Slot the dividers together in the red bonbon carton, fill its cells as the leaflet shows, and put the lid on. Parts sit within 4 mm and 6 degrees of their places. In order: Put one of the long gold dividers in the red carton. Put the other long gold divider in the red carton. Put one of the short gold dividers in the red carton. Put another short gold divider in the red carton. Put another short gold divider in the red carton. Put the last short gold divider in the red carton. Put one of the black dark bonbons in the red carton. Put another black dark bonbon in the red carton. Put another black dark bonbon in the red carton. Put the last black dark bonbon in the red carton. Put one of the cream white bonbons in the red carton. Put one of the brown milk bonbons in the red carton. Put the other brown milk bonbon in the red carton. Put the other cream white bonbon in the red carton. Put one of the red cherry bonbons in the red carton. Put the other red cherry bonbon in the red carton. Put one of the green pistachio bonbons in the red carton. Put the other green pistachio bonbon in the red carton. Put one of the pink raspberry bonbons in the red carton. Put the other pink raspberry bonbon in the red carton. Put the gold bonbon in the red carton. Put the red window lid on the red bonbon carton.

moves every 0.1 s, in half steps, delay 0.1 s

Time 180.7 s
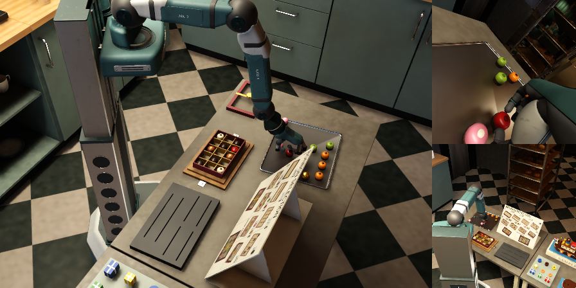C546 R576805533500600500598500478019t517523606i517571608m506544574e523668541

Rt501503500i501496499
Rt500497500i500498499
Rt500500499i501496499m500500498
Rm500500497
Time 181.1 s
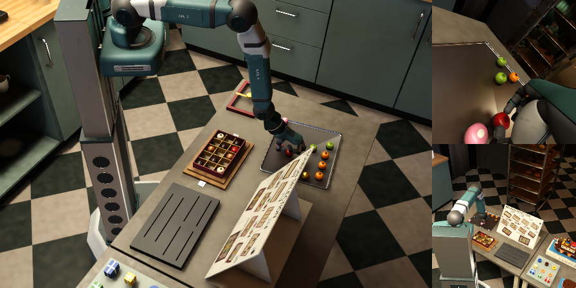C546 R576805533500600500598500478013t517527606i518566607m506544574e523668541

Rt500502499i500497499m500500497
Rm500500497
Rm500500497
Rm500500497
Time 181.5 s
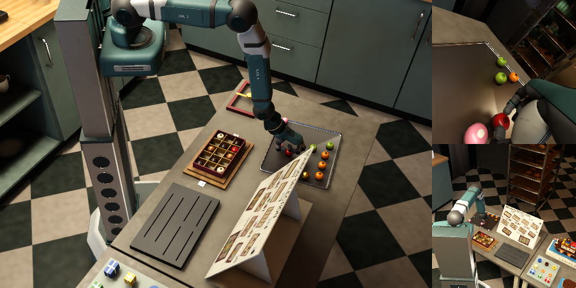C546 R576805533500600500598500478012t517527606i518564607m506544571e523667541

R500492500i501497499m500500497
R500474500
R496450500
R486426499500502500500
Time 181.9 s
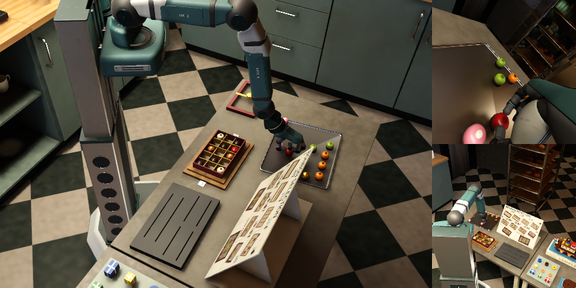C546 R576802533500600500598500478012t517527606i518564608m506544567e523665541

R460430496500504500500
R424458493500506500500
R398484491500508500500
R391496488500510502500
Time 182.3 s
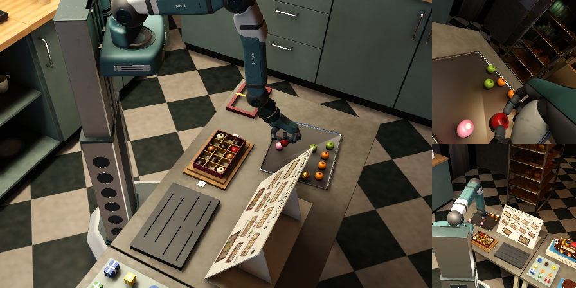C546 R567789532501600500597499476012t517527606i518564608m506544567e520651540

R389498488500510502500
R389500488500510502500
R389500488500512500500
R389498486500514500500
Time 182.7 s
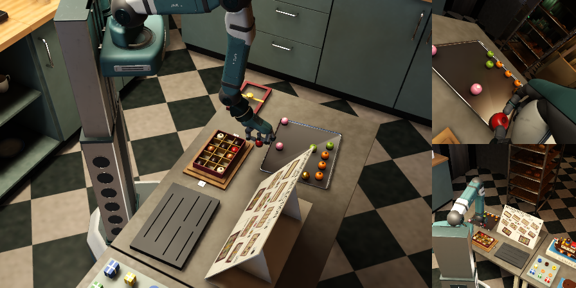C546 R544789530500600500595500469012t517527606i518564608m506544567e518648535

R389498486500516502500
R389500488500518502500
R389500488500520500500
R391502486500522500500
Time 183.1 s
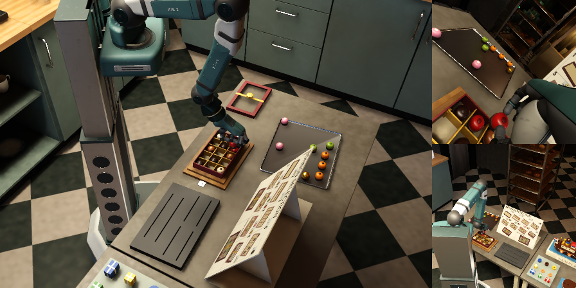C546 R520788527500600500591500458012t517527606i518564608m506544567e515651525

R407506487500520502500
R432512492500516502500
R458518494500510500500
R480524496
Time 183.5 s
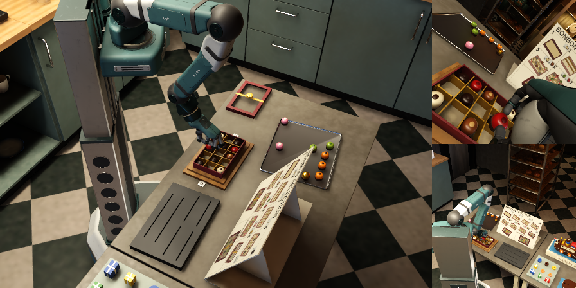C546 R502789525500600500584500446012t517527606i518564608m506544567e511660514

R494526497
R500528498500500500500
R502524500
R504518500500498500500
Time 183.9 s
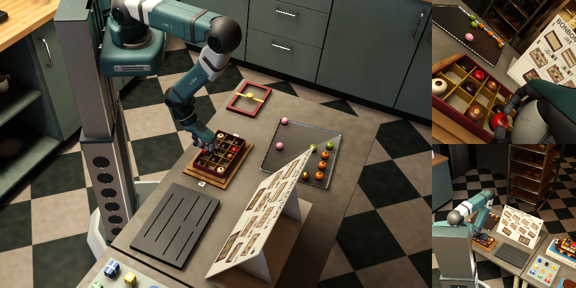C546 R498795525500600500582500443012t517527606i518564608m506544567e510667512

R502512502
R502506502t501502500i500496499
hold
hold
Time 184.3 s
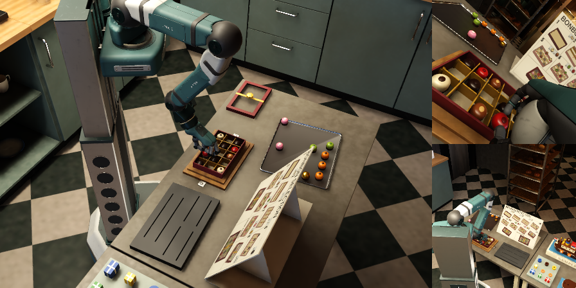C546 R499798525500600500583500444012t518527606i518564608m506544567e511670512

hold
Rt499501499i500498499
Rt499500500i501500500
Rt500497500i500502500
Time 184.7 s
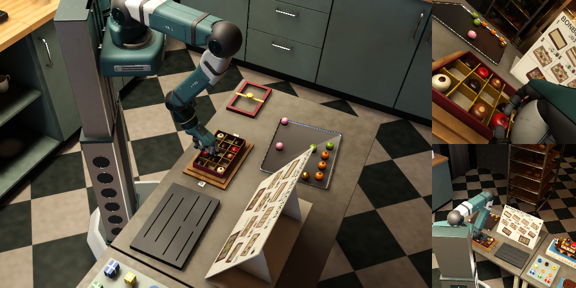C546 R499798525500600500583500444011t518527607i518564608m506544567e511670512

Rt500495500i500505500
Ri499507500m500500502
Rt499498500m500500505
Rt499500499m500500506
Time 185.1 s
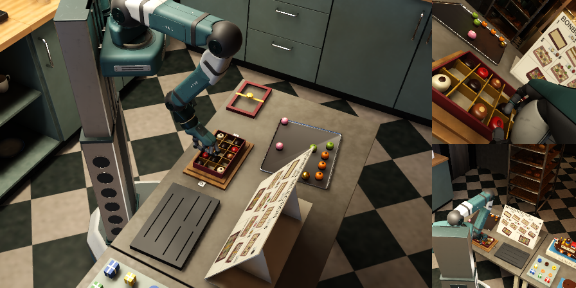C546 R499798525500600500583500444018t518523607i518568608m506544567e511670512

Rm500500505
R500492500
R500476500
R518466502500496500500m500500501
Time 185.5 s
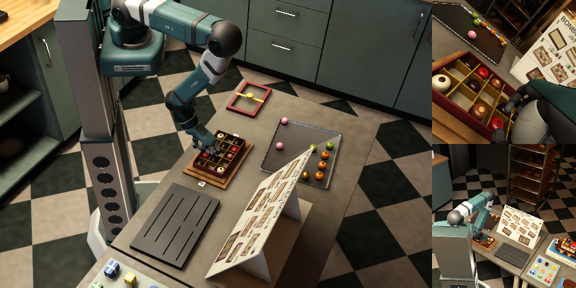C546 R499797525500600500583500444019t517523606i517571608m506544573e511669512

R550466507500488500500
R579476509500480500500
R597490513500478500500
R603498516500478500500
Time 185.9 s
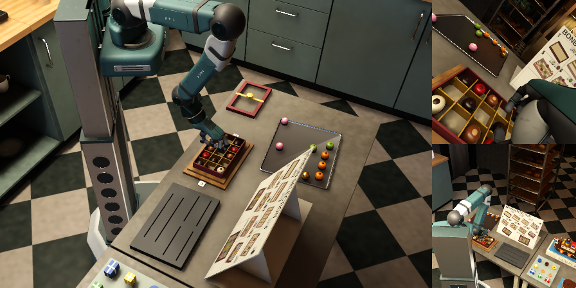C546 R508791526500600500587500451019t517523606i517571608m506544574e513658519

R607500516500480500500
R607500516502484500500
R607500518502486500500
R607500518500486500500
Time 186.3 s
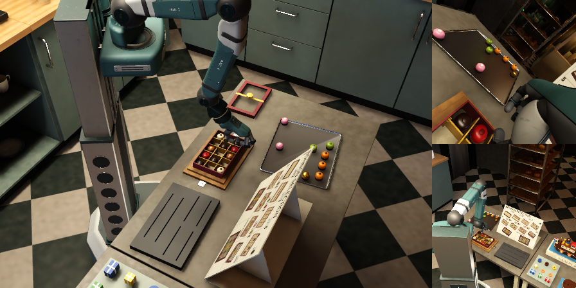C546 R528791529500600500593500463019t517523606i517571608m506544574e517651530

R607498516500486498500
R605498516500488498500
R605500516500490500500
R605502516500490500500
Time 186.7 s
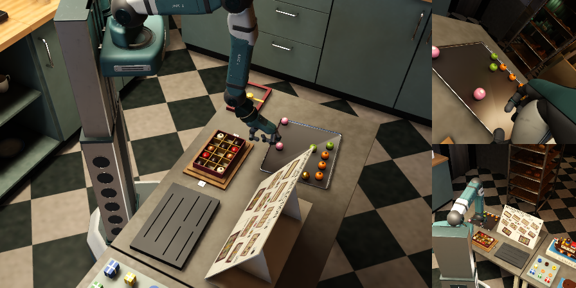C546 R553791533500600500596500474019t517523606i517571608m506544574e519650538

R607500516500492498500
R607500516500492498500
R605500516500492498500
R603502514500494498500
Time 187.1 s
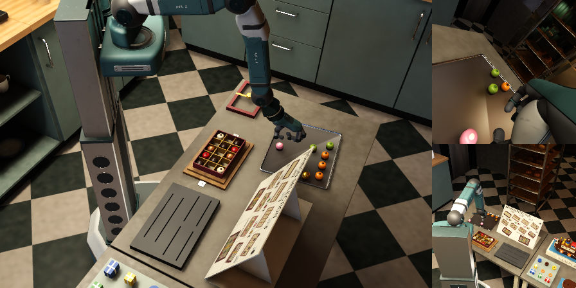C546 R576791536500600500598500480019t517523606i517571608m506544574e522654543

R601504513500494500500
R579514511
R541530508500498498500
R514530503
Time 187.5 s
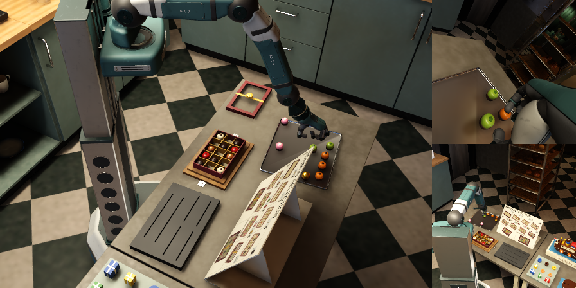C546 R597793539499600500599501484019t517523606i517571608m506544574e524664547

R502516502
hold
hold
hold
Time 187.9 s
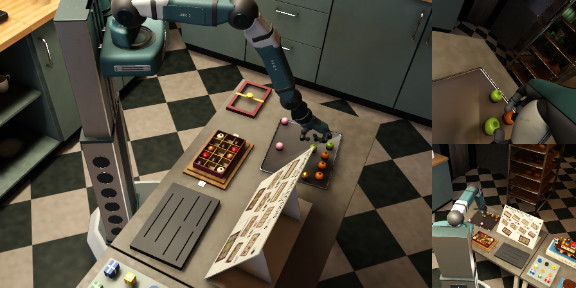C546 R599797540500600500599500485019t517523606i517571608m506544574e525669547

R502516498
R502532496
R502540496
R500534498
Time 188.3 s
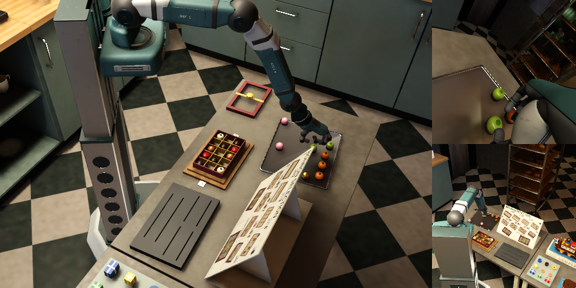C546 R599800539500600500599500484019t517523606i517571608m506544574e525672547

R498520500
R500506500
hold
R500500500
